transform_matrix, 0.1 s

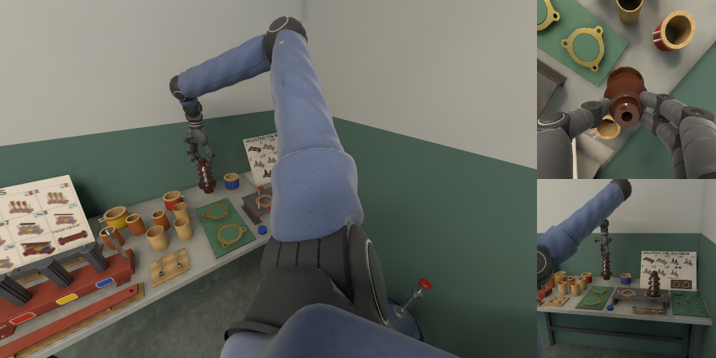R 710 -726 222, 1 1 -100, 100 -5 1, 36, tips 0 -32 176, 15 27 178, -15 27 178. Base. Head -68 32. Camera 90 -92 639, 32 -78 -53, -93 -38 0
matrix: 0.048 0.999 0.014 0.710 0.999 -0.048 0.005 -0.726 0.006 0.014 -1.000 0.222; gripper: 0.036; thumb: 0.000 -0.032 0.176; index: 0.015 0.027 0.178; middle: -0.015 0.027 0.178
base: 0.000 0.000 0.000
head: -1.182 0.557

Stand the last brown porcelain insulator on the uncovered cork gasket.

matrix: 0.048 0.999 0.004 0.663 0.999 -0.048 0.008 -0.725 0.009 0.003 -1.000 0.243; gripper: 0.021; thumb: 0.000 -0.004 0.165; index: 0.015 0.005 0.170; middle: -0.015 0.004 0.170
head: -1.180 0.558
